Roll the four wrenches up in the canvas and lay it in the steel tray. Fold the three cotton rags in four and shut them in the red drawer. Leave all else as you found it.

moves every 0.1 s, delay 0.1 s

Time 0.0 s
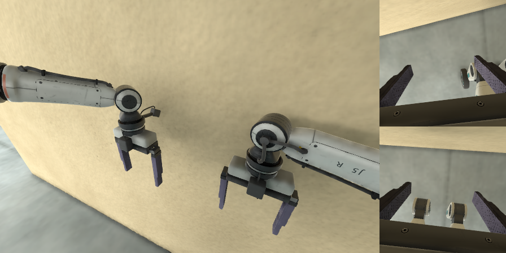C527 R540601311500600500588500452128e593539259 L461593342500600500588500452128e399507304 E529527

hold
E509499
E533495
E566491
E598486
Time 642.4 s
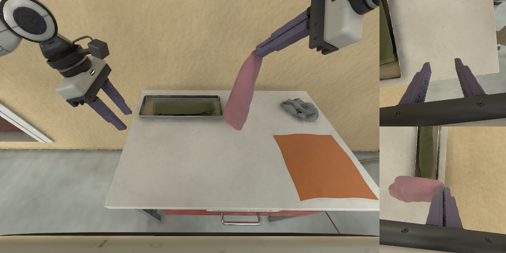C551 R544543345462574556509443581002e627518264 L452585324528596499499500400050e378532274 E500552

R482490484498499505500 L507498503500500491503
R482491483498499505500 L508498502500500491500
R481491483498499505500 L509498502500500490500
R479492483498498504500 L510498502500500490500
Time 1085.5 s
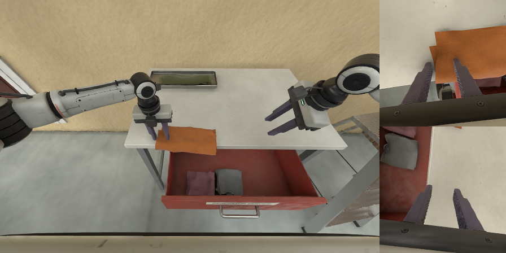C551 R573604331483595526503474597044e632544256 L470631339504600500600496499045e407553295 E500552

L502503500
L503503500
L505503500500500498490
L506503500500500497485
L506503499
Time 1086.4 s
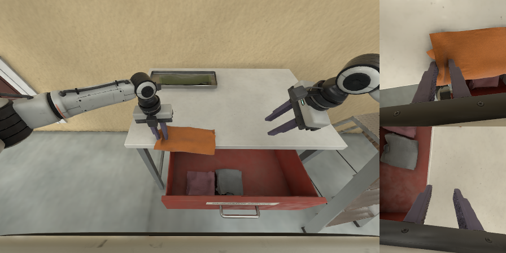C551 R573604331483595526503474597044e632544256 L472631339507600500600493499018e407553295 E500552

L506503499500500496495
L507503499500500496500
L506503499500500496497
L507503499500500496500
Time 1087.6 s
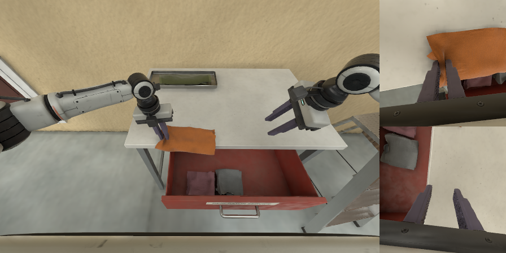C551 R573604331483595526503474597044e632544256 L474631338513599500599487500013e406554294 E500552

hold
L501502500
hold
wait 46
L501500500500500501500
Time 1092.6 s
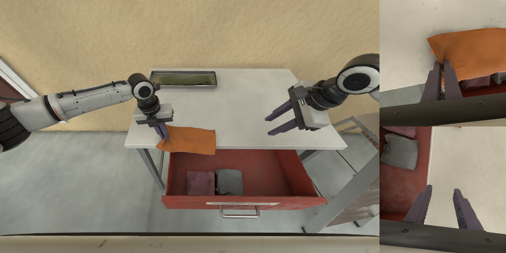C551 R573604331483595526503474597044e632544256 L475631338514599500599486500007e406555294 E500552

L501496500e502494503
L501492500500500502500
L501489501500500502500
L502488501500500502500
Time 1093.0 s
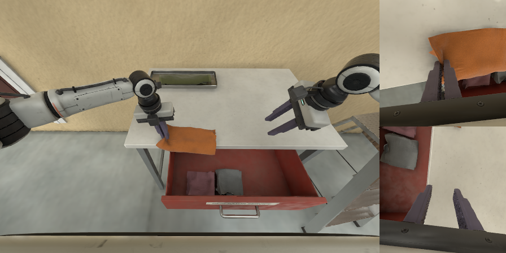C551 R573604331483595526503474597044e632544256 L475629338512599500599488499006e406553295 E500552

L502487501501500502490
L504486501
L505487501500500502500
L506488500500500502500
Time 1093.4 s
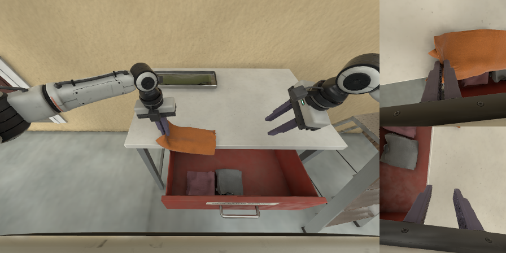C551 R573604331483595526503474597044e632544256 L477623339509600501600491499006e408550296 E500552

L506489500
L505492500501500501500
L504495500
L502497500
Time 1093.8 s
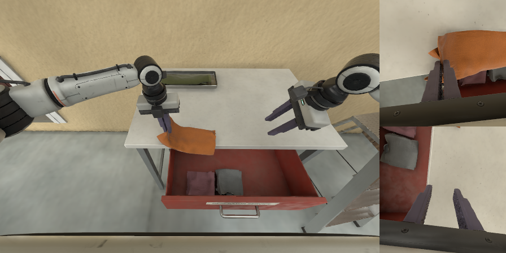C551 R573604331483595526503474597044e632544256 L479619339507600502600493499005e411548298 E500552

hold
hold
hold
R495501501
R489502501499500500497
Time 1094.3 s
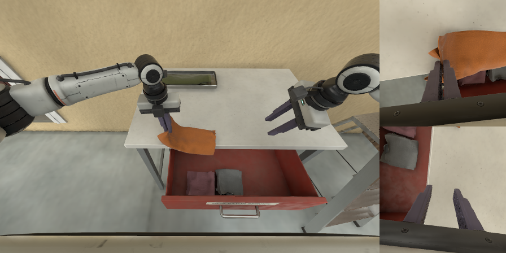C551 R573604331483595526503474597044e631544256 L479618339507600502600493499005e411547298 E500552

R483503501498500500500
R479504501497500499500
R475505502497500499500
R474506503497500499494
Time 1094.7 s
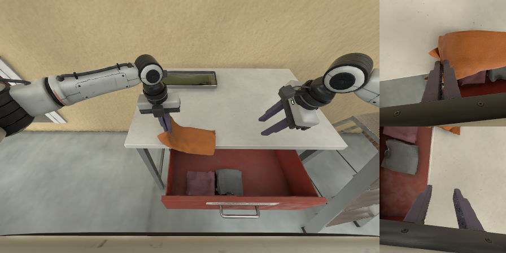C551 R566605332484596523503477597044e629546262 L479618339507600502600493499005e411547298 E500552

R474507502497500499500
R475508502497500499500
R475509502497499499500
R475509503497500499496e483503520
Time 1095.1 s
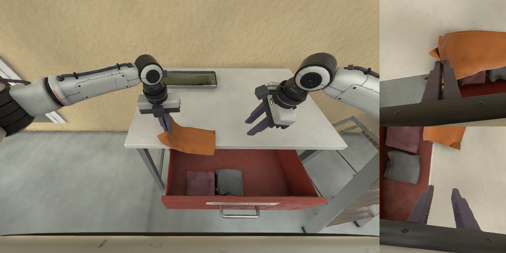C551 R554608333486597518502482598038e620551274 L479618339507600502600493499005e411547298 E500552

R476509503497500499500
R477509503498500499500
R477511502498500499500
R476511503497500499495
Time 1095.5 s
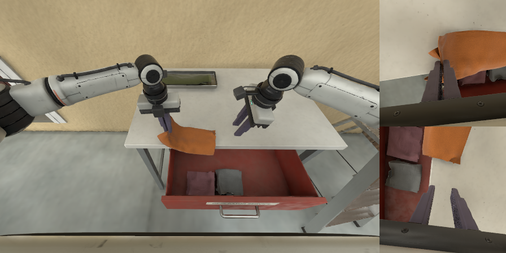C551 R543613334487598514502486599034e612553282 L479618339507600502600493499005e411547298 E500552

R476511503496500499500
R476511503496499499496
R476511504496499499500
R476512505496500498497
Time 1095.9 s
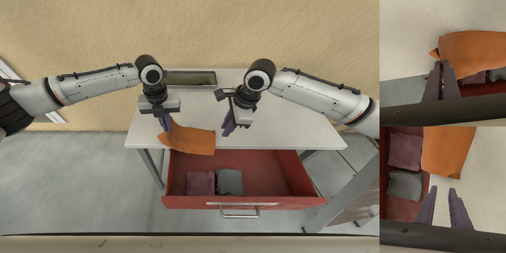C551 R534617336489599509501492600025e604555287 L479618339507600502600493499005e411547298 E500552

R477514505496500498500
R481516504496500498500
R487518503497500498500
R493518502498500499500
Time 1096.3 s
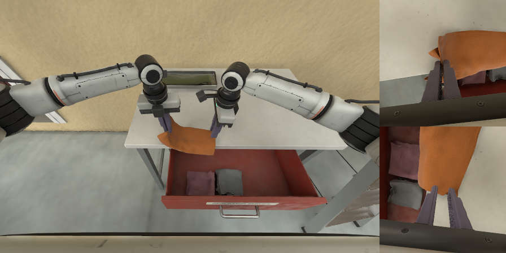C551 R524624338492600501501499600022e590558294 L479618339507600502600493499005e411547298 E500552

R497516501
R499513500
R499507500
R500502500500500500497
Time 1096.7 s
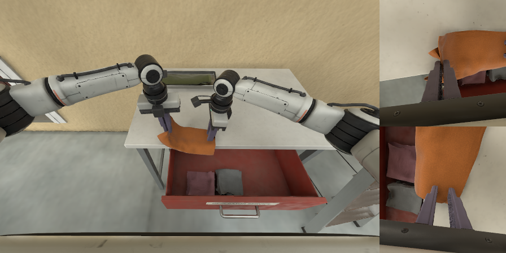C551 R522630338493600500501500600022e588561294 L479618339507600502600493499005e411547298 E500552

hold
R500501500
R500501500500500500496
hold
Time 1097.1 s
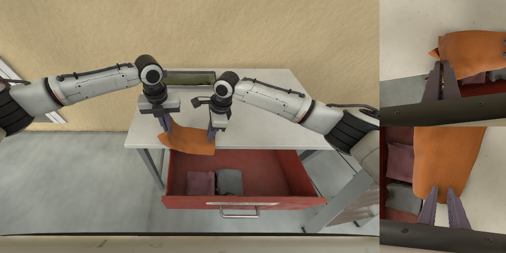C551 R522630338493600500501500600018e588561294 L479618339507600502600493499005e411548298 E500552

hold
R500501501
R500501503
R501501505500500500503
R501501506
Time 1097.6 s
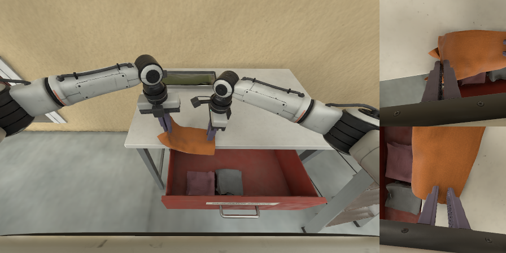C551 R523630339493600500501500600018e587560294 L479618339507600502600493499005e411548298 E500552

R501501506
R501501506
R501501506500500500497
R501501504
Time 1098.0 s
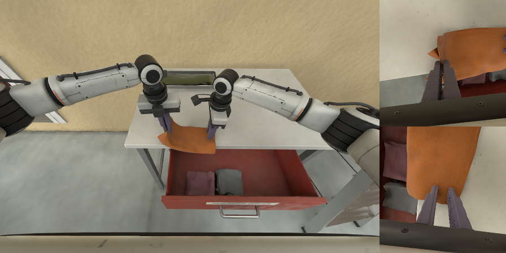C551 R523630342493600500501501600021e586560295 L479618339507600502600493499005e411548298 E500552

R501501502
R501501501500500500496
hold
R501501500500500500503
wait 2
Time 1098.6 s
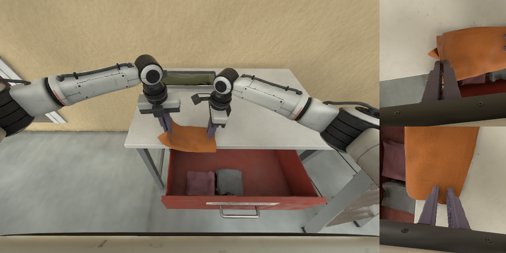C551 R523630342493600500501500600017e586560295 L479618339507600502600493499005e411548298 E500552

R501495501500500500505
R501488501500500500506
R502481500501500500500
R505479499502500501504
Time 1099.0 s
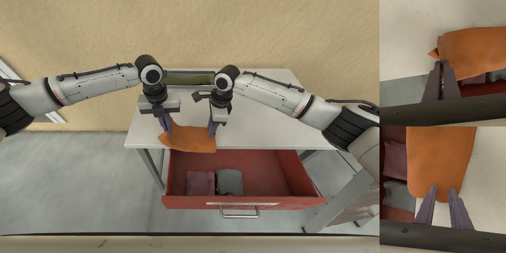C551 R523627342493600500500500600025e586559295 L479618339507600502600493499005e411547298 E500552

R511480499503501501500e518489496
R517482498504501502504
R522484495505500502500
R527485494506500502503
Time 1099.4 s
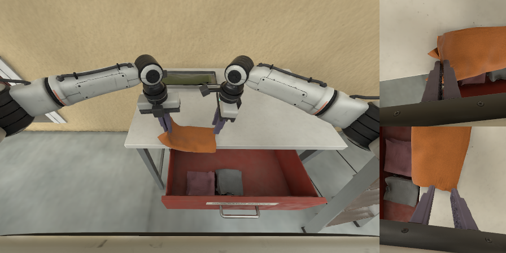C551 R529619341491599506502495600033e594555293 L479618339507600502600493499005e411548298 E500552

R531487493505500502500
R533489492505500502504
R532490492505500502500
R531491492505500502500
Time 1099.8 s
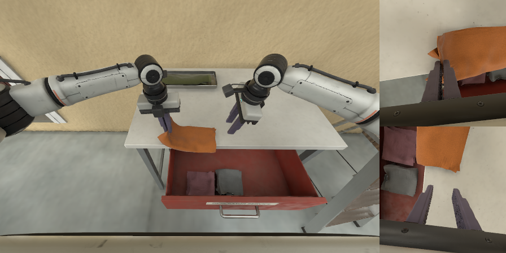C551 R544612338487598515502485599040e612553281 L479618339507600502600493499005e410548298 E500552

R529491493504500502500
R529492493504500502505
R528492492504500502500
R528493492504500502500
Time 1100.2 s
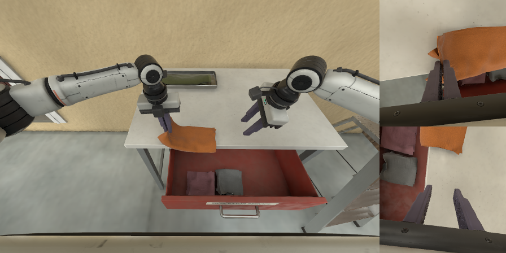C551 R557609334484596522503478597045e623550269 L479618339507600502600493499005e410548298 E500552

R529493493504500502500
R529494492503500502504
R527495492503500502500
R524496493503500502500
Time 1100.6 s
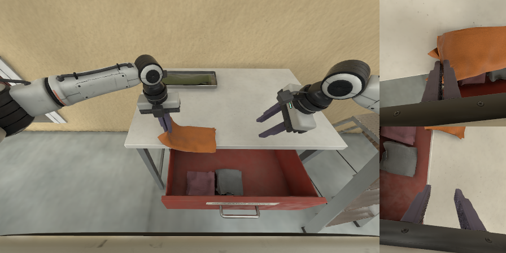C551 R569606331481594528503472596049e631546256 L479618339507600502600493499005e411548298 E500552

R520497495503500501500
R515498496502500501500
R508499498
hold
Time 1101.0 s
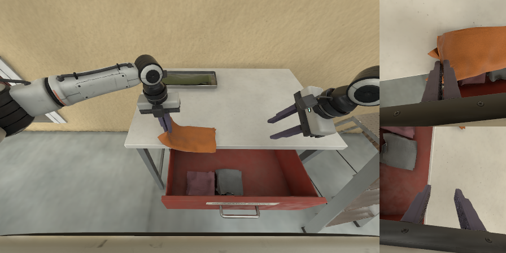C551 R575605329479593530504470595049e634543249 L479618339507600502600493499005e411548298 E500552

R500500500
hold
hold
L503496500500500501500
L505492500501500503500
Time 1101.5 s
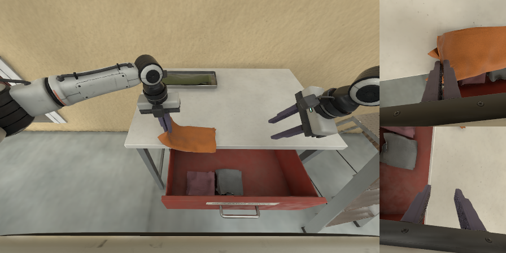C551 R576605329480593530504470595049e635543248 L479618339507600502600493499005e411547298 E500552

L509488500501500504500
L512486499501500505500
L514485500502500506500
L515488500502500506500
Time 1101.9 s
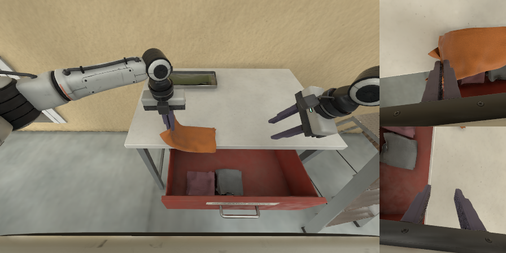C551 R576605329480593530504470595049e635543248 L483613339502600503600498499005e416545301 E500552

L516493499502500506500
L518497499502500506500
L519499498502501507500e530494506
L520499498502501507500e532493505
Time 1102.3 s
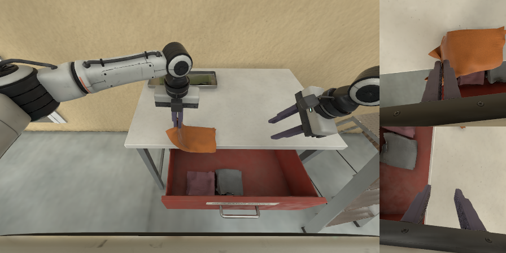C551 R576605329480593530504470595049e635543248 L491610338491599506600509499005e430541304 E500552

L521499498503501507500e532495503
L521500498503501506500e533497502
L520501499502500506500e532498500
L519502499502500505500e530498499
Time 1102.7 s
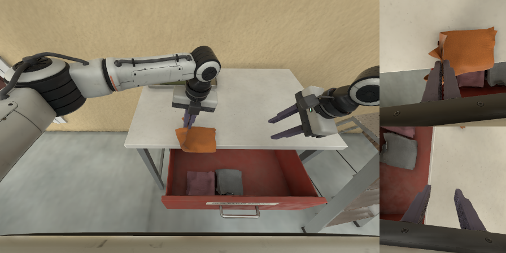C551 R576605329480593530504470595049e634543248 L500610337481598510598519498005e444539305 E500552

Re501497499 L519506498502501504500
L519509498502501503500
L519513498501501503500
L518515499501501502500
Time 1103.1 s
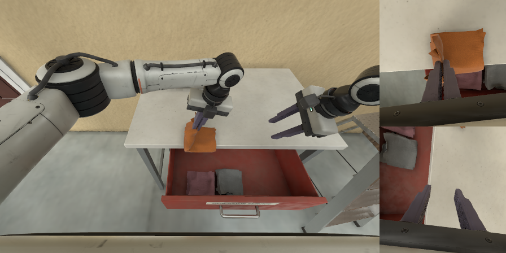C551 R576605329480593530504470595049e635542248 L509612336475596513597525498005e456540303 E500552

L516515499502501501500
L515515499502501501500
L514515499501501500500
L512515499501502499500
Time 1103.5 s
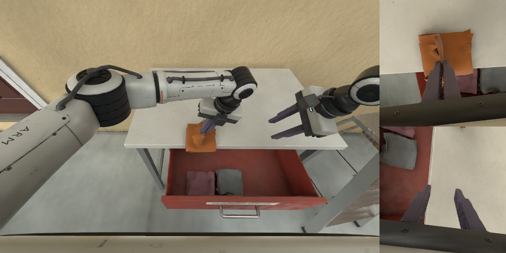C551 R576605329480593530504470595049e635542248 L516619336473595515596527497005e465544300 E500552

L508513499
L505510499
L503505500
hold
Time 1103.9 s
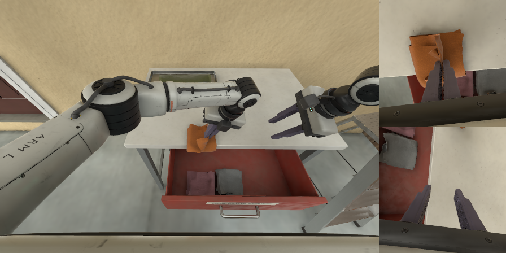C551 R576605329480593530504470595049e635542248 L519624336474595516596527496005e467547299 E500552

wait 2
L500500500
hold
L502503500
L504506501499500499510
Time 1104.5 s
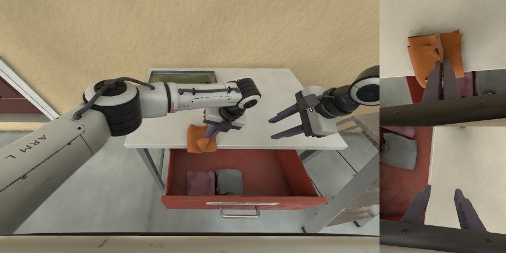C551 R576605329480593530504470595049e635542248 L519625336475595516596526496005e467547299 E500552

L505506501498500498503
L503505501498500497511
L501503500498500496500
L499501499498500495505
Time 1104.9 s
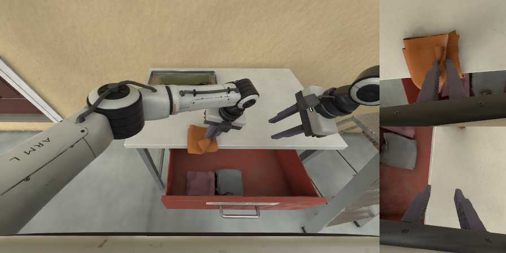C551 R576605329480593530504470595049e635542248 L521627336479597513597522495015e467548299 E500552

L500500499498500494500
L501501499498500494500
L504501497498501495500
L505501496499501495500
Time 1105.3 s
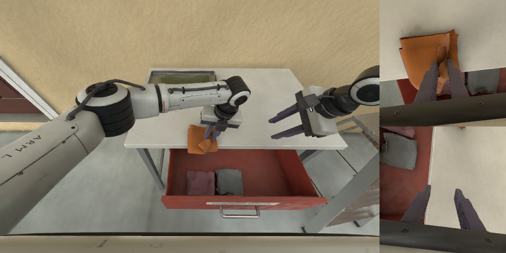C551 R576605329480593530504470595049e635542248 L521627335487599510599514494020e461549301 E500552

L507501495499500494500
L507501495499500494500
L510501495499500495500
L514500496500500495500
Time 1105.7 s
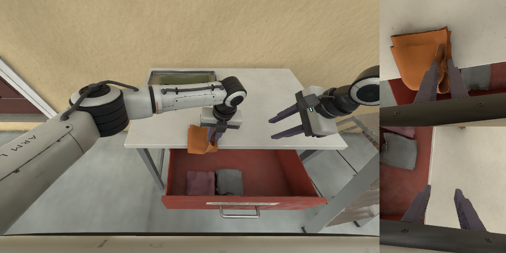C551 R576605329480593530504470595049e635542248 L525628333495600509600505494020e458551301 E500552

L518500496500500494500
L520500496500500494500e507500499
L519500497500500494500
L515500497500500495500
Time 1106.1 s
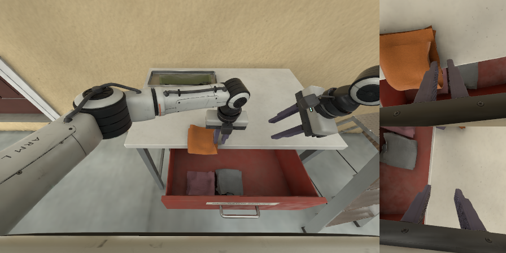C551 R576605329480593530504470595049e635542248 L533628331504600509600497494020e460551300 E500552

L509498498500501496500
L504495499
L501490500500500499500
L501485500
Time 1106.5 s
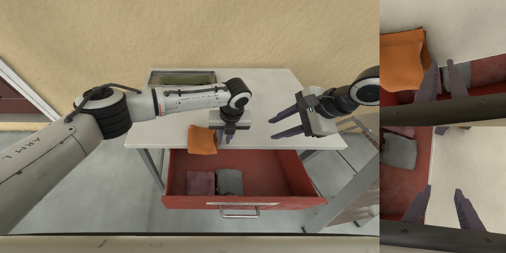C551 R576605329480593530504470595049e635542248 L535625331508599509600493493020e459551301 E500552

L501482500500500499500
L500482500500500499503
L499485500
L500488500
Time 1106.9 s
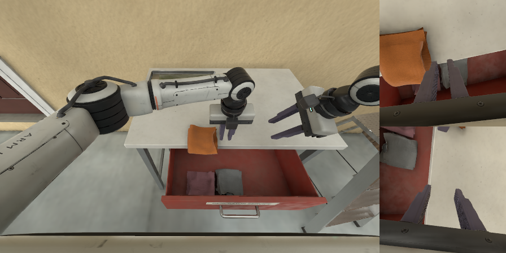C551 R576605329480593530504470595049e635542248 L536618331509599509599492493020e458548302 E500552

hold
L500499500
L500500500
hold
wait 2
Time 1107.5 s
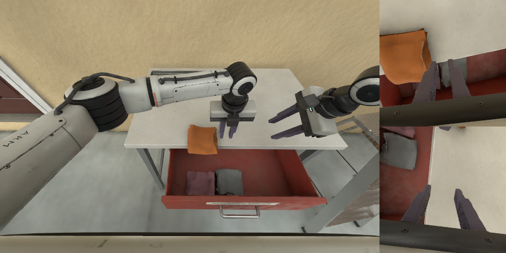C551 R576605329480593530504470595049e635542248 L536616331509599509599492493023e458547302 E500552

R497501499501500500500 L494498502500502500500
R493503497502500500503 L488496504500505500500
R489504495503500501500 L481493505500507500500
R486505494504499501504 L476491505500508501503e477491505
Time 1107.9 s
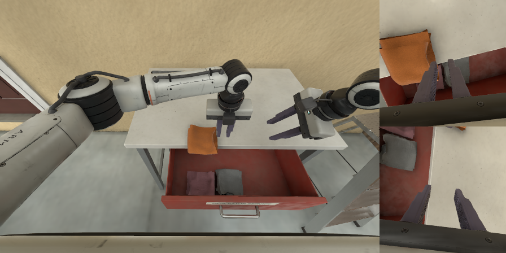C551 R573606328479592532504468595049e635542248 L532615332509599508599492488023e456547302 E500552

R483506494504499501500 L472490506500510501500
R481508493504499501500 L471490507500511501505
R479508492504499501500 L470491506500511501500
R479508492504500501503 L469491505499511501500
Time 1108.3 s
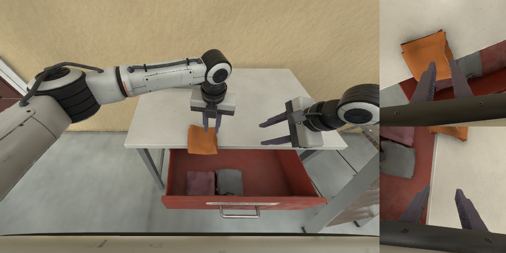C551 R565609324477590538503461592053e635544247 L518610335509599507596493472028e441543305 E500552

R478508493504500501500 L469493504499511501500
R477509492504499501500 L469494504500511501500
R477509492506498499500 L469495503500512501500
R475509492509497497504 L469496502500513501503
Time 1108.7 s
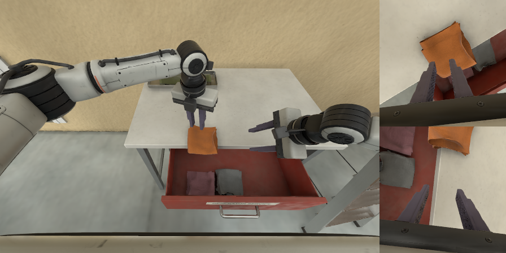C551 R555613321477586545502455589056e633548250 L505607337510599505589494455028e429542304 E500552

R473510491510496495500 L468496501499514501500
R472510491511496494500 L467496501499514500500e472494494
R471510491511497494500 L468497500500514500500
R471510492511497494504 L468498499500514500500
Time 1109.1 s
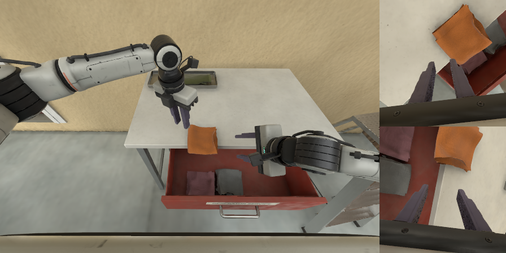C551 R543617317481580557493441581060e627559257 L491606337510599503578494437031e417541301 E500552

R471509494512496494500 L470498499499514500500
R472509496512496495503e474530515 L472498500499513500500
R473509499511499497500 L475499500500514500500
R474509501511502499500 L477500500501515501500
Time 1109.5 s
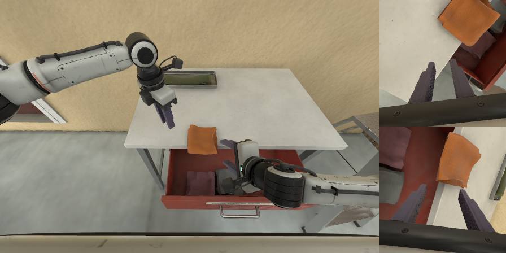C551 R530621315484570569485429569067e616573264 L478605337511599500563493422031e407541297 E500552

R475509502512503501500 L478501500501515501500
R476508502512504502504 L480500500501514500500
R478507502511504502500 L482500500502514500500
R481506502510504502500 L485500500502513500500
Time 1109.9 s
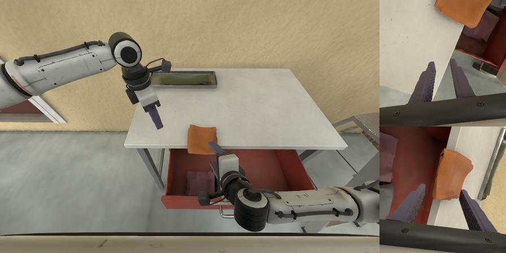C551 R520625316487557581490418556071e604586264 L469605337511599500544495410031e400541294 E500552

R485506502509503501500 L489500500501510500500
R489504502506502501500 L493500500500507500500
R494502501503501501500 L497500500500504501500
hold
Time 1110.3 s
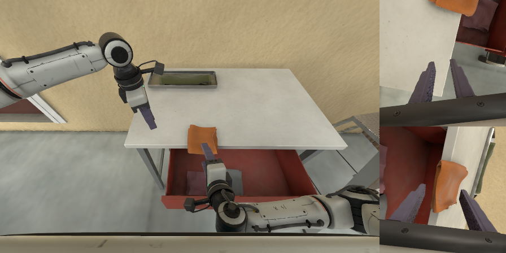C551 R515627317489549587494413548071e597592263 L466605337511599500533496406031e398541293 E500552

hold
hold
R500502501
R500504503501500500503
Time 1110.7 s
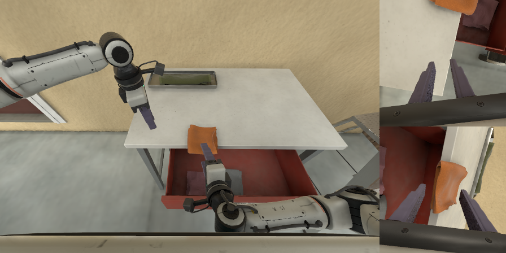C551 R515627317489549587494413548071e597592263 L466605337510599500533496406031e398541293 E500552

R499506505
R499507507501500500504
R499507508502500500500
R499506509
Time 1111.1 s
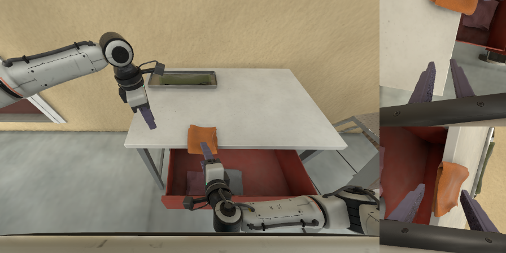C551 R514629320489547588494412547075e597592263 L466605337510599500533496406031e398541293 E500552

R499506510501500500500e499497505
R499505511
R500505511
R500503511
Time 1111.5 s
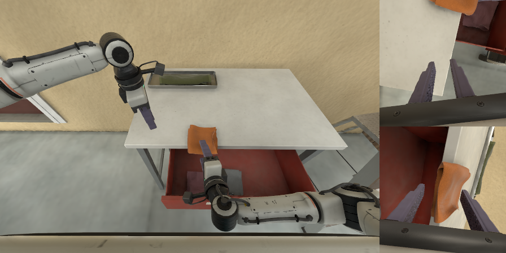C551 R514632324489546588494411545075e596591264 L466605337510599500533496406031e398541293 E500552

R499502513
R499501513500500500494
R499499509
R500496505500499500483
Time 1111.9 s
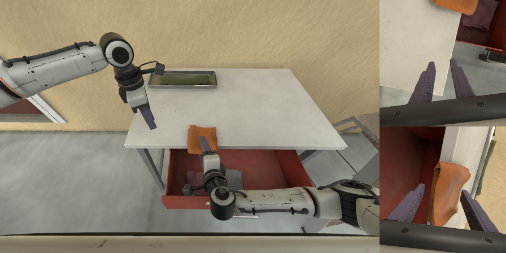C551 R514633330489546588494411545075e595591266 L466605337510599500533496406031e398541293 E500552

R501492501
R501488498500500500475
R500489497
R500492498500500500495
